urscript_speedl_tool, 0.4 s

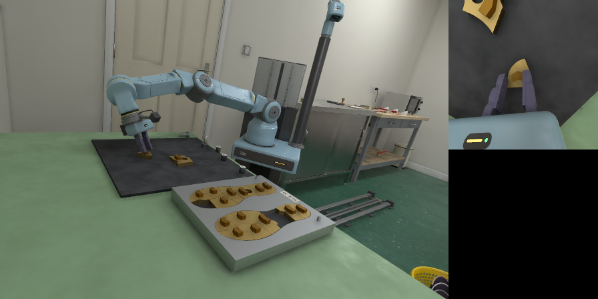R -213 299 792, 46 88 -11, -23 0 -97, 27. Camera 336, 5 31 95, 99 -17 0

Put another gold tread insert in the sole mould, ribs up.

speedl(in_tool([0.000, 0.000, 0.000, 0.00, 0.00, 0.00]), a=5)
rq_move(255)
